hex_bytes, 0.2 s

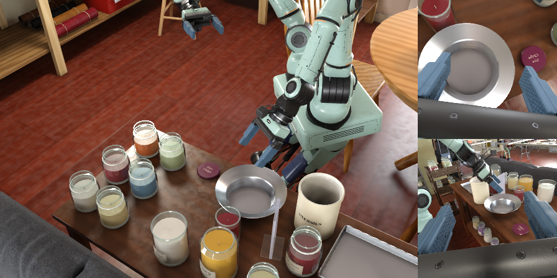R -26 741 1388, 38 7 -92, -92 -8 -39, 94. L 105 906 958, -57 79 -25, -39 0 92, 94. Camera 1090, -2 66 75, 100 3 0

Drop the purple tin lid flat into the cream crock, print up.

8008008008008008000008789E59278558207A1000
